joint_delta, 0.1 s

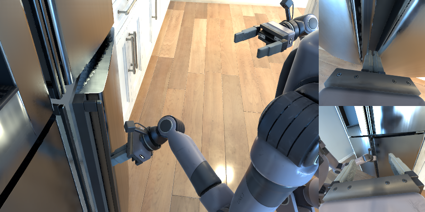R joints 17 21 -9 129 -92 68 -33, 374 -58 898, 20 97 -10, 98 -20 0, 94. L joints 2 4 -6 103 136 78 62, 458 378 619, 45 68 -57, 83 -55 0, 5. Torso joints 200. Camera -78 607 1275, 63 -47 -62, -60 -80 0

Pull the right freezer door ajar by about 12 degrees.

L498495495502492505498511
